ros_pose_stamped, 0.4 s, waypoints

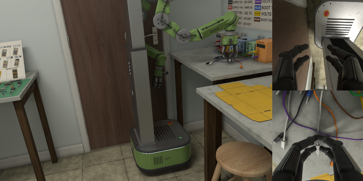R 448 -289 885, 0 0 -100, 90 -43 0, 0, tips 18 -4 146, 18 5 147, -18 11 146, -18 -10 146. L 56 192 600, -25 0 -97, 0 -100 0, 50, tips 18 33 146, 18 -33 146, -18 -33 146, -18 33 146. Base. Camera -407 -1714 1305, 14 93 -35, 98 -19 -10
right_pose: {position: {x: 0.4481, y: -0.2887, z: 0.8850}, orientation: {x: -0.845, y: -0.534, z: -0.001, w: 0.002}}
right_gripper: {position: 0.0000}
right_thumb: {thumb_x: 0.0181, thumb_y: -0.0042, thumb_z: 0.1463}
right_index: {index_x: 0.0184, index_y: 0.0048, index_z: 0.1465}
right_middle: {middle_x: -0.0184, middle_y: 0.0109, middle_z: 0.1456}
right_ring: {ring_x: -0.0184, ring_y: -0.0103, ring_z: 0.1456}
left_pose: {position: {x: 0.0560, y: 0.1916, z: 0.6000}, orientation: {x: -0.992, y: -0.001, z: 0.125, w: 0.001}}
left_gripper: {position: 0.0500}
left_thumb: {thumb_x: 0.0184, thumb_y: 0.0331, thumb_z: 0.1464}
left_index: {index_x: 0.0184, index_y: -0.0329, index_z: 0.1464}
left_middle: {middle_x: -0.0184, middle_y: -0.0329, middle_z: 0.1464}
left_ring: {ring_x: -0.0184, ring_y: 0.0329, ring_z: 0.1464}
base: {forward: 0.0000, left: 0.0000, turn_left: 0.000}

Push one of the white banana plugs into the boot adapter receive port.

right_pose: {position: {x: 0.4598, y: -0.2808, z: 0.9350}, orientation: {x: -0.595, y: -0.803, z: -0.001, w: 0.001}}
right_thumb: {thumb_x: 0.0183, thumb_y: 0.0250, thumb_z: 0.1265}
right_index: {index_x: 0.0184, index_y: -0.0359, index_z: 0.1151}
right_middle: {middle_x: -0.0184, middle_y: -0.0279, middle_z: 0.1190}
right_ring: {ring_x: -0.0184, ring_y: 0.0292, ring_z: 0.1185}
left_pose: {position: {x: 0.0560, y: 0.1916, z: 0.6000}, orientation: {x: -0.992, y: 0.000, z: 0.123, w: 0.000}}
left_gripper: {position: 0.0504}
left_thumb: {thumb_x: 0.0184, thumb_y: 0.0329, thumb_z: 0.1463}
left_index: {index_x: 0.0184, index_y: -0.0326, index_z: 0.1469}
left_middle: {middle_x: -0.0184, middle_y: -0.0326, middle_z: 0.1469}
left_ring: {ring_x: -0.0184, ring_y: 0.0326, ring_z: 0.1469}
base: {forward: 0.0005, left: 0.0000, turn_left: 0.001}
